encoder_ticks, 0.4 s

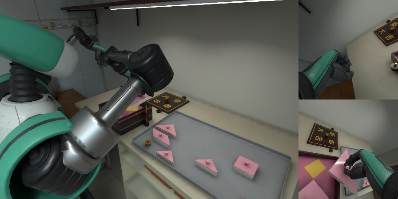R joints 131 6 -101 92 85 -95 110, 499 62 178, 1 0 -100, 88 -47 1, 6, tips 15 37 125, 24 57 126, 6 58 126, -10 42 58, -22 41 53. L joints 71 69 -21 99 65 -98 24, 529 430 244, 1 0 -100, -98 -18 0, 18, tips 15 -30 124, 21 -63 125, 4 -63 125, -12 -64 121, -28 -65 109. Torso joints 186. Base. Camera 37 -533 529, 59 66 -46, 73 -68 -3
3541,2116,903,3095,3010,962,3300,6,15,37,125,24,57,126,6,58,126,-10,42,58,-22,41,53,2857,2830,1813,3174,2791,933,2316,18,15,-30,124,21,-63,125,4,-63,125,-12,-64,121,-28,-65,109,186,0,0,2048

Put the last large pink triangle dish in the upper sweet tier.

3458,2023,931,3037,2984,875,3437,0,15,44,123,23,55,125,7,55,124,-10,42,59,-21,41,53,2856,2830,1814,3175,2792,933,2317,18,15,-29,124,21,-63,125,4,-63,125,-12,-63,121,-28,-65,109,187,0,0,2048
